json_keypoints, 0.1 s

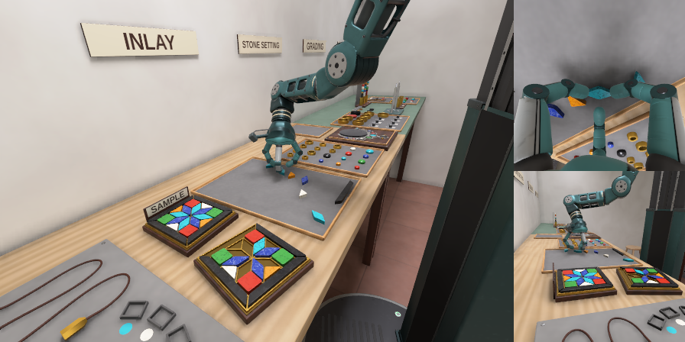R 365 -199 21, 0 0 -100, 5 -100 0, 35, tips 0 -26 137, 23 13 137, -22 13 136. Base. Camera 226 534 352, 27 -87 -41, -96 -27 -5
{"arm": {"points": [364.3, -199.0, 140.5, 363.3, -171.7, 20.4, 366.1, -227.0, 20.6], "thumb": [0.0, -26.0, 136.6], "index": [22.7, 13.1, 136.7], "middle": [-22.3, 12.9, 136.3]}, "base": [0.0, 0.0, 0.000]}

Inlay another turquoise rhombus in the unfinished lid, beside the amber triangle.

{"arm": {"points": [364.2, -198.9, 129.4, 364.0, -175.3, 9.6, 365.1, -221.3, 9.3], "thumb": [0.0, -21.0, 136.6], "index": [17.7, 10.1, 136.7], "middle": [-18.8, 11.1, 137.1]}, "base": [-0.2, 0.0, 0.000]}
